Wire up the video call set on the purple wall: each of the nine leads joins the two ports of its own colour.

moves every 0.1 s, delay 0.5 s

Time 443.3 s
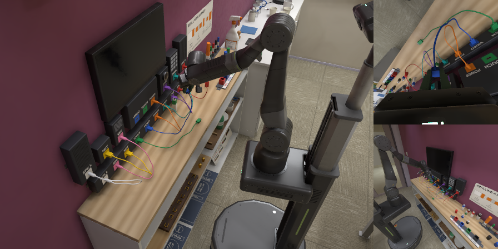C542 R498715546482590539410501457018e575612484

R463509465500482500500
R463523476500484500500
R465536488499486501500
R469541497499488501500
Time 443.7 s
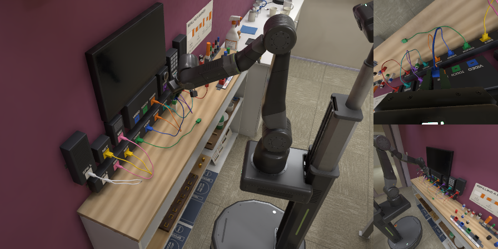C542 R484711528472590532425501433018e574612481

R475539501500491500500
R484532503500495500500
R491524503
R497512503
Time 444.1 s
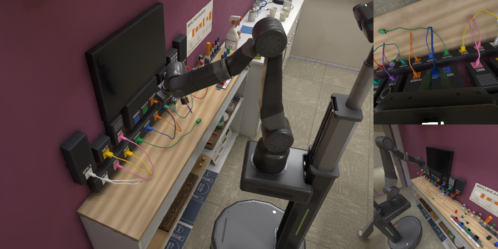C542 R470714514465591525443501418018e564614479

hold
R502500500
hold
hold
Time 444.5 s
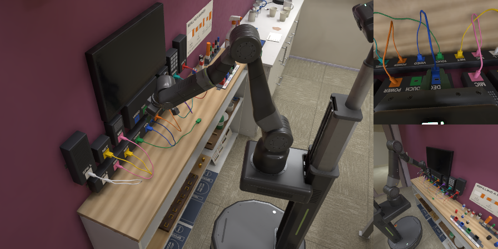C542 R456732512462591518457500409018e547620481

hold
R494499504501500502500
R487499508501500503500
R484499509501500502500
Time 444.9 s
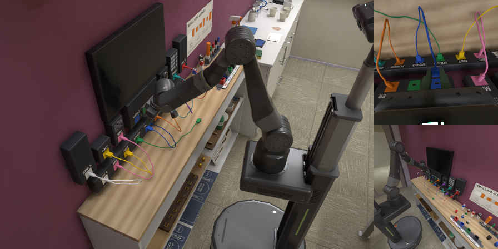C542 R455735513462591518458500409018e544622481

R485499508
R490499505
R495499503
R498498502
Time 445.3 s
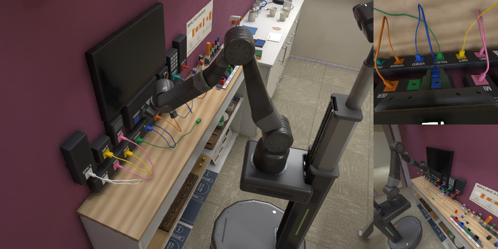C542 R453736514460590519458500409018e543622482

R497499502
R495500502
R492500504
R487499507
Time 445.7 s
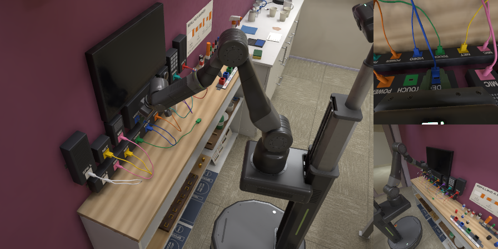C542 R448736517459589519458500409018e539624483

R484499508
R485499507
R488499506
R492499504
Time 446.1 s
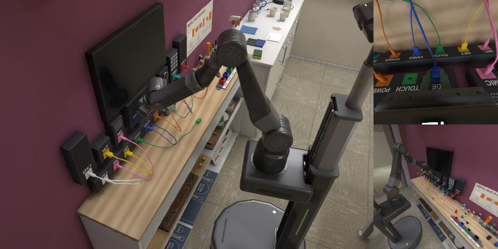C542 R446736518460590519458500409018e538625483

R497499502
R498499502
hold
hold
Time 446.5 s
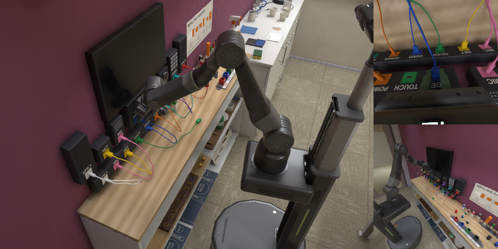C542 R445735518462591518458500409018e535627484

R499499502
R500499501501500502510
hold
hold
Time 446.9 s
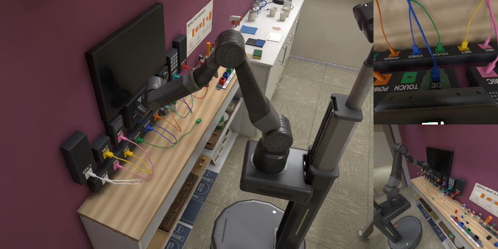C542 R445736518461590519458500409018e536626484

hold
hold
hold
R502497499
R505490498
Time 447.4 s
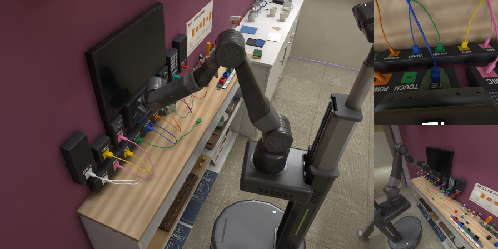C542 R445736518460590519458500409018e537626484

R510481497500501500500
R520475498500504500500
R528475502500508500503
R532488510499513500500
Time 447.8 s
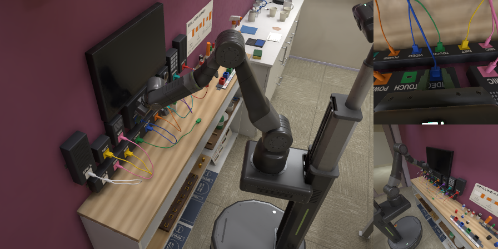C542 R444736519459589519458500409028e537626484

R533503517499516500500
R530509520500518500500
R528507519500519500500
R526504518500519500500
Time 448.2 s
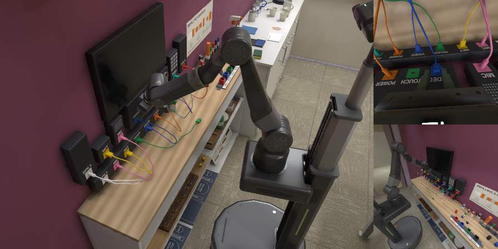C542 R449729518460589520455500410028e543622483

R525502519500519500500
R525501519499519500500
R525501518499518500500
R525502518500518500500
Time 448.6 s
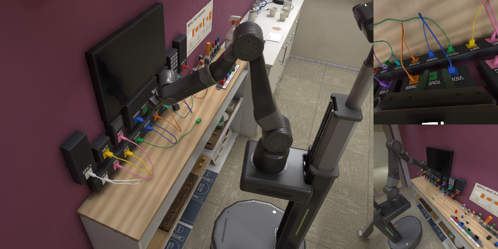C542 R462728524465589528437499423031e551619483

R525502518500519500500
R525501518500519500500
R525501518500518500500
R524501517500518500500
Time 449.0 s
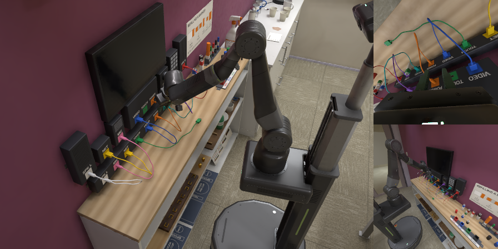C542 R473729532474590536417499444031e553618485

R525501517499519500500
R525502517499519500500
R525502517500519500500
R525503517500519500500
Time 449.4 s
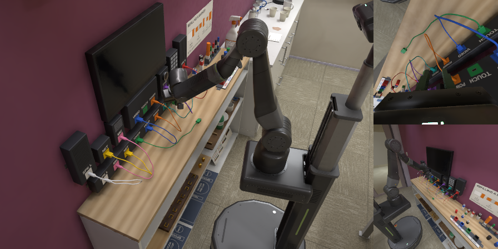C542 R483730540485590541405498468031e555617487

R525506517500518500500
R526518518500517500500
R526530518500516500500
R522541516500512500500
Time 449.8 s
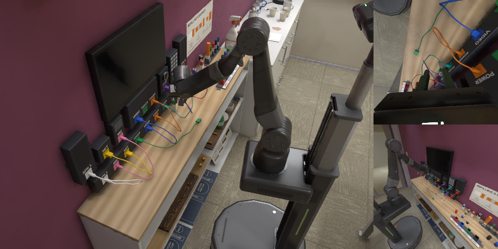C542 R494731547496590543400498496031e556617489

R518547513500508500500
R516549511500506500500
R514546509500505500500
R511536507500504500500
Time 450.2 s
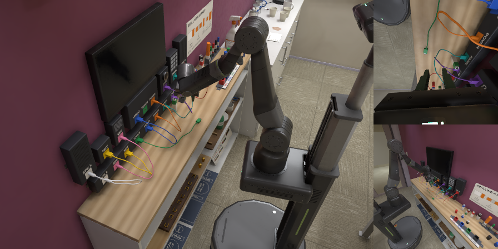C542 R504735555508590542403498523031e554618493

R508525505
R505512502500501501500
R502503500
hold
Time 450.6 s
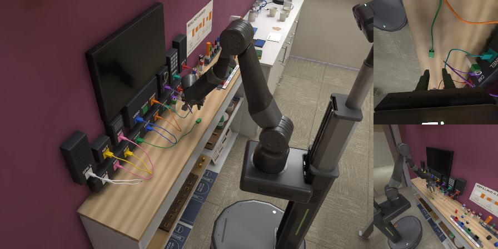C542 R513754561514591540407498537031e543626504

hold
R501503499500502499500
R501506499500505499500
R500510499500508499500
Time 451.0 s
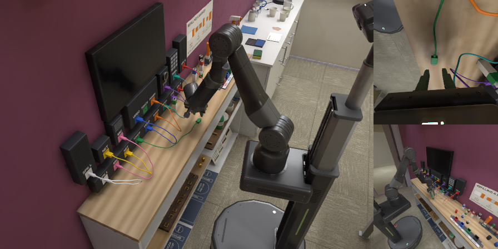C542 R516766564516591539409498541031e536632511

R501512499500510499500
R501515499499509499500
R501515499499506499500
R501515499
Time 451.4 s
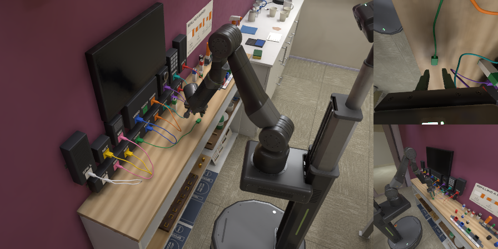C542 R516767564517591539410499543031e536633511

R501513499
R501507499
R501502499
hold
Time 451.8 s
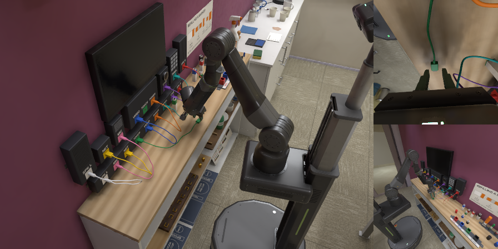C542 R516773564523591535416500554031e530637513

R501499499500500501468
hold
hold
hold
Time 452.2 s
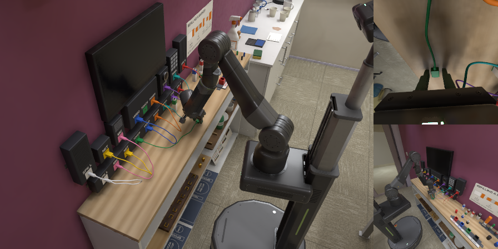C542 R516778563524591535416501555031e527641516

hold
hold
hold
hold
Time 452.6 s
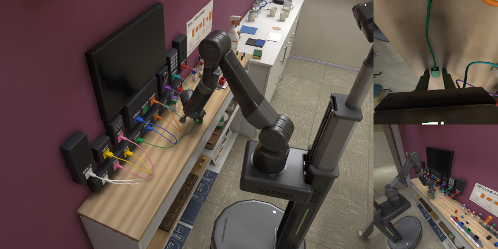C542 R516778563523591535416500555031e527641516

R500494499
R499485498
R498472496501499500500
R496460495501498500500
R494453493500493500500
R492453492500487499500
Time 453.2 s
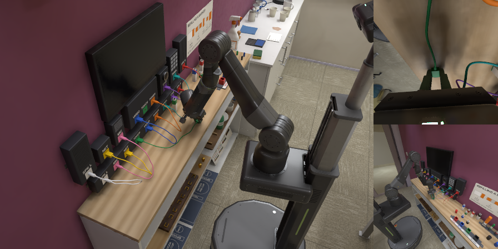C542 R516778563523591535416500555018e527641516

R490456491500484499500
R489459490500482500500
R487461488500482500500
R485464486500482500500
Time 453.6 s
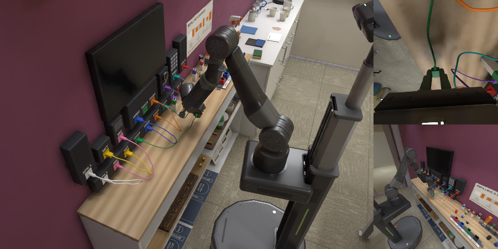C542 R514764562522591536415500553018e533634510

R482467483500482500500
R481470481500482500500
R480471480500482500500
R479472479500481500500
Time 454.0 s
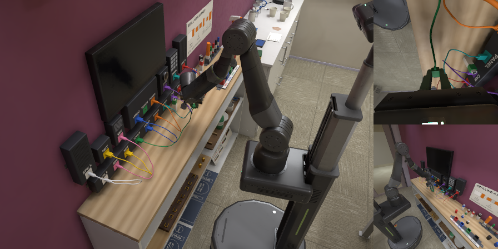C542 R510746558513591540405500530018e546623500

R479472479499481500500
R479473479499482500500
R480475480500482500500
R482479481500482500500
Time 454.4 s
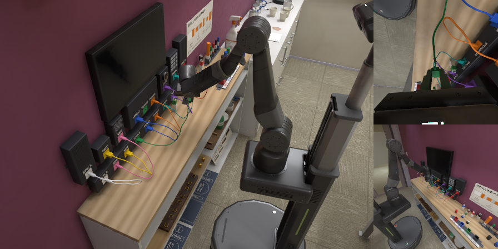C542 R502732551502590543400500503018e557617491

R484483483500482500500
R486487486500481501500
R487491487500481501500
R489493488499482500500
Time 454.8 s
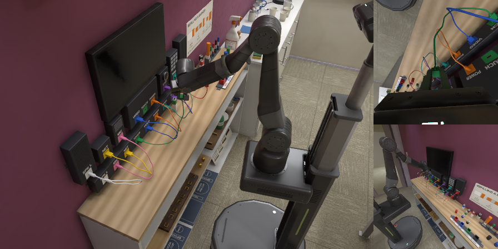C542 R493721543492591541402501479018e564614485

R489494488499482500500
R489494488500482500500
R488498489500482500500
R485504490500481500500
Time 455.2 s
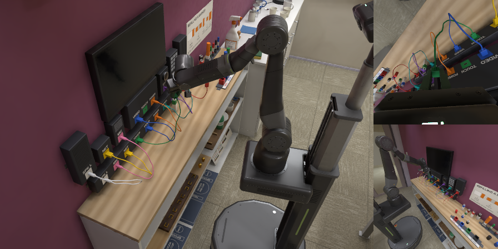C542 R485714535479590537414500450018e569613483

R480517494500482500500
R475531499500484500500
R474540503499487500500
R476541504500490500500
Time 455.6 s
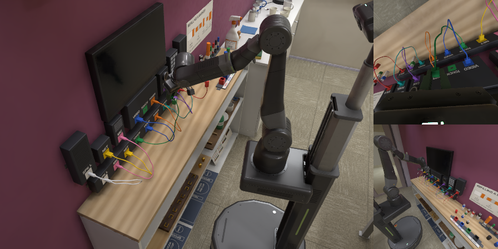C542 R480711530470591530430500428018e571612482

R482535504500493501500
R488526503
R495516502
R499507501
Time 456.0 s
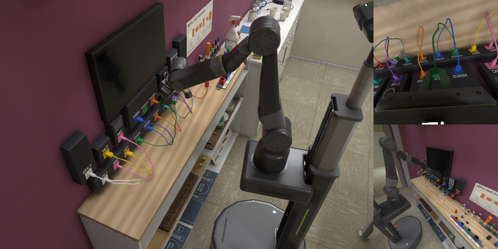C542 R471721528464591521450500413018e563614484

R501501500
hold
hold
hold
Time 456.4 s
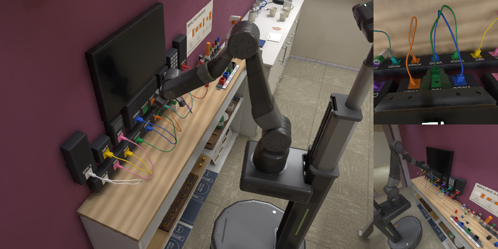C542 R463735530462591518458500409018e548620488

R495499503501500501500
R488498507
R485499508501500501500
R486499508
R490499505
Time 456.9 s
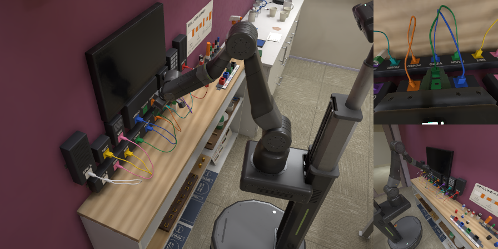C542 R463736530462591518458500409018e547621488

R495499502
R497499501
R497499502
R495499503
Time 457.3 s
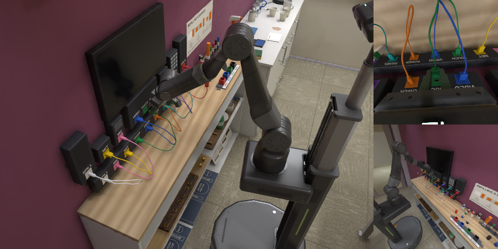C542 R458736533461590519458500409018e544622489

R492499504
R487499506
R483499508
R483499508
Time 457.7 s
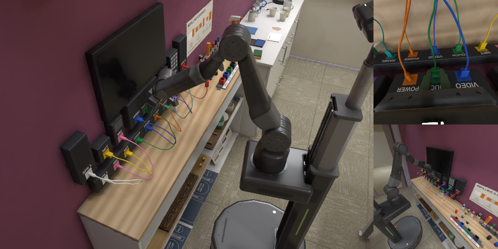C542 R455736534461590519458500409018e542624490

R488499505
R492499503
R497499501
R498499501
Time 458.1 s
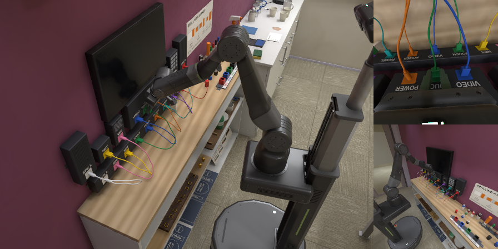C542 R453736535463591518458500409018e539625491

hold
hold
R499499501
R500499500501500502510
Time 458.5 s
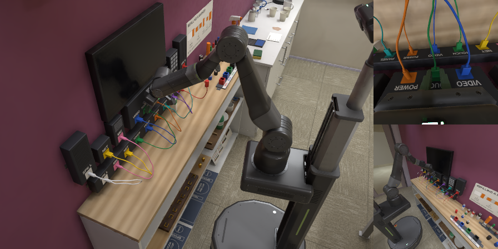C542 R453736535463591518458501409018e539626491

hold
hold
hold
R502498499
R505492498
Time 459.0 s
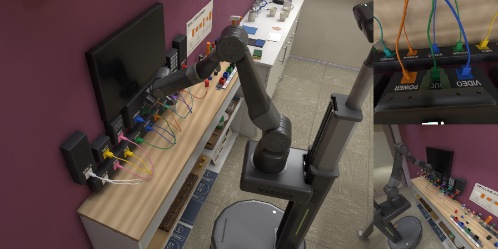C542 R453736535462591518458500409018e539625491

R509484496
R515475495
R521470494
R532474496
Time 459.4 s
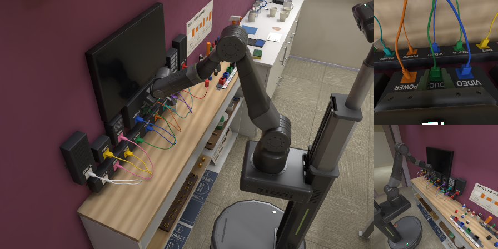C542 R452736535461590519458501409028e540625491

R542483498
R547490501
R547493501
R545494501
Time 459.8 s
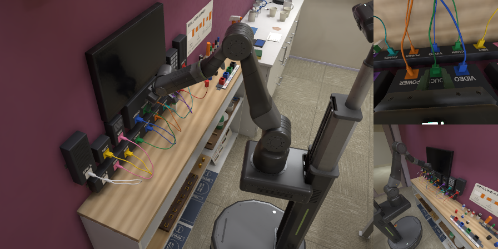C542 R455731534461590519458501409028e545622489

R541495501499500500500
R532496501
R522497500
R512499500
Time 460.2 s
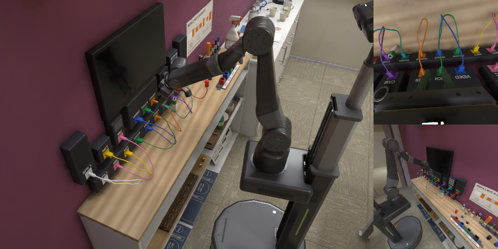C542 R472721533460590519458500409028e562615486

hold
hold
hold
hold
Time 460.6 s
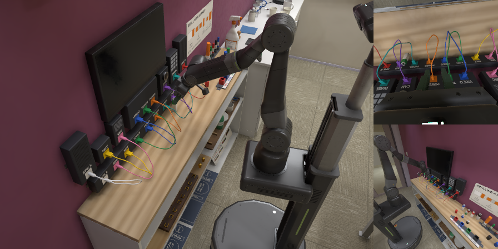C542 R489719534460590518458499409028e576612483

hold
hold
hold
hold
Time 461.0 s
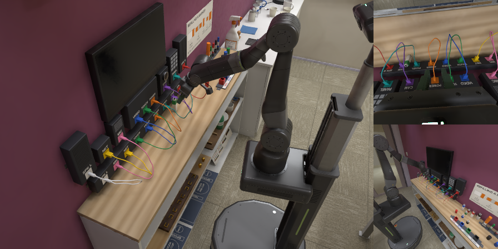C542 R492719534460590518458500409028e578611483

B500498500
B498491500
B496482500
B495472500
B493463500
R501500502 B491455500
B490448499
B489443499
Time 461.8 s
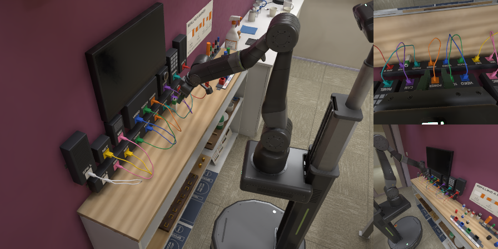C542 R492719534460590518458500409028e578611484

B488438500
B488435500
B488432500
B487432499
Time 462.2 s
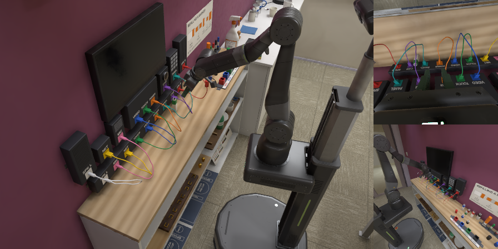C542 R499719548460590518458500409028e585611498

B487432499
B487434499
B488438500
B489443500
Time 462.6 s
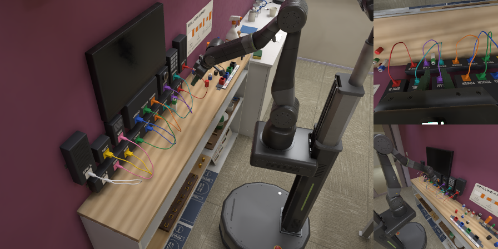C542 R511719573460590518458500409028e596611522

B490448500
B492455500
B493463500
B495471500
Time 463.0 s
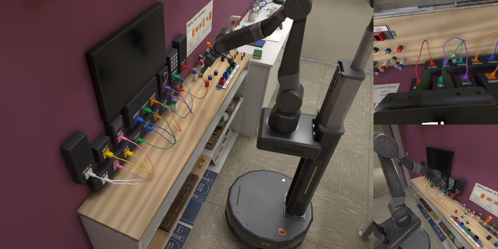C542 R524719600460590518457500410028e609611549

B496480500
B498490500
hold
hold
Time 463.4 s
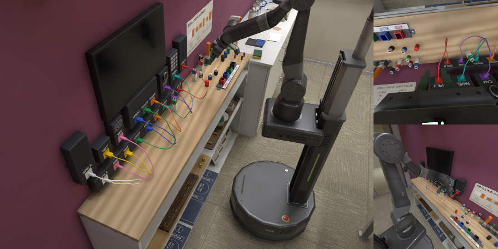C542 R534719621460590518457499410028e619611570

hold
hold
R500500502
R498503508
